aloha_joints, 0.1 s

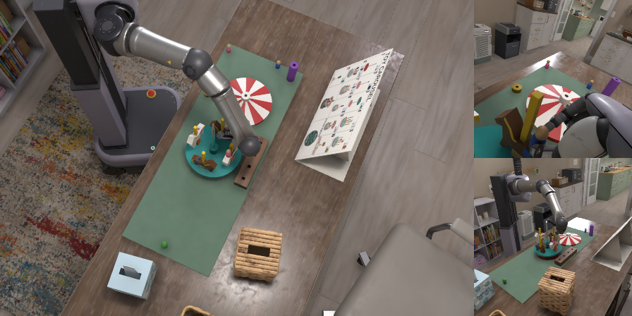R joints 104 27 -33 59 -128 93 62, 408 -365 136, -45 20 -87, 42 91 -1, 13, tips 13 20 105, 13 53 106, 6 38 53, -8 36 47. Torso joints 817. Base. Camera 318 -1050 1671, 6 35 -93, 100 -9 4
[1.816, 0.466, -0.576, 1.029, -2.240, 1.627, 1.085, 0.16, 0.013, 0.020, 0.105, 0.013, 0.053, 0.106, 0.006, 0.038, 0.053, -0.008, 0.036, 0.047, 0.817, 0.000, 0.000, 0.000]

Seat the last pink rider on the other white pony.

[1.921, 0.426, -0.620, 1.051, -2.247, 1.683, 1.149, 0.34, 0.013, 0.012, 0.105, 0.013, 0.065, 0.106, 0.006, 0.038, 0.057, -0.008, 0.034, 0.051, 0.817, 0.000, 0.000, 0.000]
